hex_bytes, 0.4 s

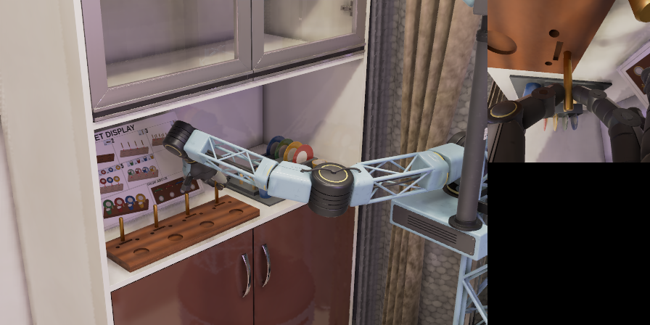R -103 875 1983, 32 77 56, -82 -7 57, 5, tips 0 -16 175, 30 98 175, 0 13 177, -30 94 176. Camera 970, 0 37 93, 100 1 0

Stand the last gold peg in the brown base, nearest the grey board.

8487FF8647D37F2827FFF800800800800800800800800800800800800
